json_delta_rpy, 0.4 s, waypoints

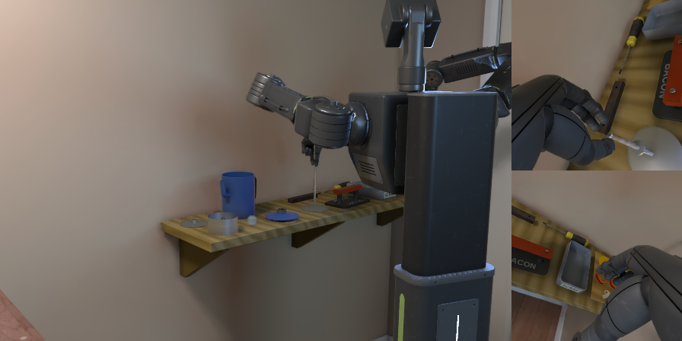R 482 -300 292, 0 0 -100, 100 0 0, 81, tips 13 -10 103, 18 89 104, 3 90 105, -11 90 102, -24 88 86. L 612 -11 166, 0 0 -100, -96 27 0, 16, tips 13 -25 104, 20 -53 105, 5 -53 105, -8 -34 55, -18 -33 50. Base. Camera -1156 837 490, 93 -33 -18, -34 -94 0

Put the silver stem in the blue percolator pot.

{"right": {"position": {"x": 0.4, "y": -0.1, "z": -0.2}, "rotation": {"roll": -0.1, "pitch": 0.0, "yaw": 0.0}}, "left": {"position": {"x": 0.0, "y": -0.4, "z": -32.6}, "rotation": {"roll": 0.1, "pitch": 0.0, "yaw": -0.1}, "thumb": {"thumb_x": 0.3, "thumb_y": 0.0, "thumb_z": 0.0}, "index": {"index_x": 0.0, "index_y": -0.1, "index_z": 0.0}, "middle": {"middle_x": 0.1, "middle_y": 0.3, "middle_z": 0.2}, "ring": {"ring_x": 0.0, "ring_y": -0.1, "ring_z": 0.3}, "little": {"little_x": 0.3, "little_y": -0.2, "little_z": 0.7}}, "base": {"forward": 0.0, "left": -0.1, "turn_left": 0.0}}
